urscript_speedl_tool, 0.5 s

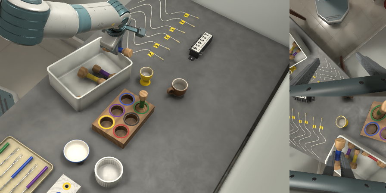R -7 1018 977, 4 93 36, -43 34 -84, 17. L -204 861 1311, 0 100 0, -38 0 92, 128. Camera 1182, 7 80 60, 100 -9 0

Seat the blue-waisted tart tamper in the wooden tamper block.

speedl(in_tool([0.067, 0.075, -0.032, 0.37, 0.68, -1.07]), a=5) # right
rq_move(255) # right
speedl(in_tool([0.000, 0.000, 0.000, 0.00, 0.00, 0.00]), a=5) # left
rq_move(0) # left
